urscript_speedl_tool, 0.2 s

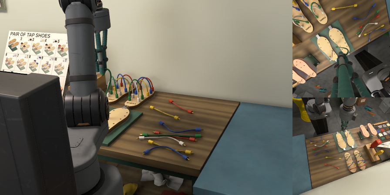R -178 371 1169, 2 100 0, 96 -2 -27, 14. Base. Camera 598, -2 39 92, 100 6 0

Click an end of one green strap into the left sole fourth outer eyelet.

speedl(in_tool([0.000, 0.000, 0.000, 0.00, 0.00, 0.00]), a=5)
rq_move(255)
set_base([0.000, -0.004, 0.00])
